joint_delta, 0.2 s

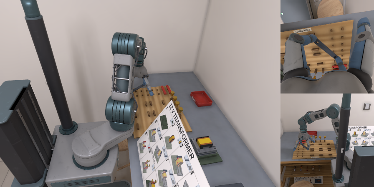R joints -30 -40 15 106 0 58 34, 328 433 104, 1 2 -100, 80 60 1, 93, tips 0 -56 157, 112 0 147, 0 56 157, -113 0 147. Torso joints 577. Base. Camera 186 -508 764, 13 79 -60, 99 -15 2

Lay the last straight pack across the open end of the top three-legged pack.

R560502436561497509480485t500502499i500500500m500496500r500500500 B500500500
